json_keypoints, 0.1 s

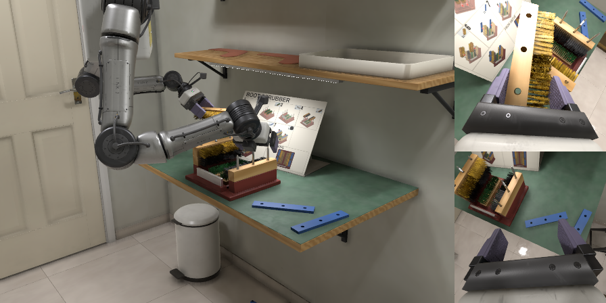R 384 -228 242, 37 67 -64, 88 -48 0, 92. L 271 277 236, 67 -34 -65, -49 -87 -5, 69. Base. Camera 137 -1474 638, 12 94 -31, 99 -13 -3
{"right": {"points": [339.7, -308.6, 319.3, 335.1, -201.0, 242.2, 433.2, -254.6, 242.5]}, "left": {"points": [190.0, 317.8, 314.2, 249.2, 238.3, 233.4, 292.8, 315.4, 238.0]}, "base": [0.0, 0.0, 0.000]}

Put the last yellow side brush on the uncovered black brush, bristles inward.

{"right": {"points": [359.7, -288.7, 328.3, 337.4, -183.3, 251.2, 443.0, -220.0, 251.5]}, "left": {"points": [218.7, 284.0, 314.1, 267.4, 199.1, 234.8, 316.1, 258.3, 238.4]}, "base": [-0.1, 0.2, 0.000]}
